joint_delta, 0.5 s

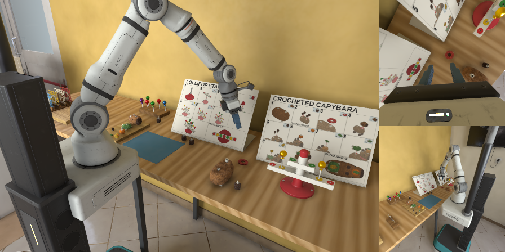R joints 37 29 108 -11 27 29, 500 -361 180, 17 -24 -96, -84 -54 -1, 43. Torso joints 558. Base. Camera -457 -675 631, 79 45 -43, 49 -87 -1

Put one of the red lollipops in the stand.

R356464557380495744500 B500500500
